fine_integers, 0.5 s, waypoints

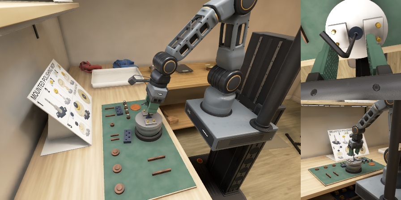R 421 52 160, 26 0 -97, 1 -100 0, 44. Base. Camera 551 580 526, -20 -83 -52, -97 22 2
42111,5193,16046,-31140,-91,-4044,4362,0,0,0

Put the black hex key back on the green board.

41741,5738,15330,-30605,9120,-7396,3162,13,0,-3
